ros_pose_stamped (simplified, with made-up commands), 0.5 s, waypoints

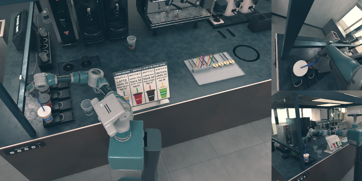R 655 -375 322, 2 -2 -100, 90 -43 2, 0, tips 15 39 125, 24 53 126, 7 53 126, -10 40 63, -22 39 57. Base. Camera -23 494 1438, 2 -64 -77, -100 -3 0
pose: {position: {x: 0.6550, y: -0.3753, z: 0.3220}, orientation: {x: 0.846, y: 0.533, z: 0.003, w: 0.013}}
gripper: {position: 0.0000}
thumb: {thumb_x: 0.0152, thumb_y: 0.0389, thumb_z: 0.1246}
index: {index_x: 0.0237, index_y: 0.0534, index_z: 0.1255}
middle: {middle_x: 0.0065, middle_y: 0.0526, middle_z: 0.1256}
ring: {ring_x: -0.0098, ring_y: 0.0404, ring_z: 0.0628}
little: {little_x: -0.0216, little_y: 0.0391, little_z: 0.0568}
base: {forward: 0.0000, left: 0.0000, turn_left: 0.000}

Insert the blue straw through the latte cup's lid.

pose: {position: {x: 0.6567, y: -0.3730, z: 0.2474}, orientation: {x: 0.846, y: 0.533, z: 0.003, w: 0.013}}
thumb: {thumb_x: 0.0151, thumb_y: 0.0421, thumb_z: 0.1242}
index: {index_x: 0.0231, index_y: 0.0510, index_z: 0.1247}
middle: {middle_x: 0.0063, middle_y: 0.0512, middle_z: 0.1251}
ring: {ring_x: -0.0099, ring_y: 0.0404, ring_z: 0.0632}
little: {little_x: -0.0214, little_y: 0.0391, little_z: 0.0566}
base: {forward: -0.0001, left: 0.0000, turn_left: 0.000}
